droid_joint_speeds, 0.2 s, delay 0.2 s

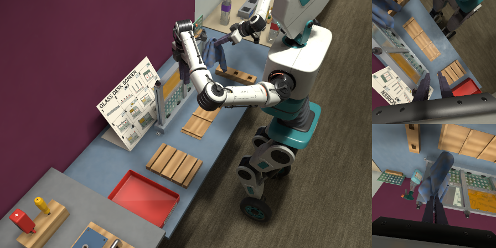R joints 111 33 -96 136 -121 91 101, 458 -90 1058, 75 3 -67, -6 100 -3, 5. L joints 121 53 -95 95 111 -108 -75, 439 290 1120, 0 0 -100, -87 50 0, 26. Torso joints 352. Base. Camera -98 1227 2108, 32 -56 -77, -87 -49 -1

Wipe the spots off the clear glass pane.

[0.00, 0.90, -0.13, -0.11, 0.44, -0.43, -1.20, 1.00, 0.00, 0.00, 0.00, -0.01, 0.00, -0.01, 0.00, 0.80, -0.004, 0.000, 0.000, 0.00]
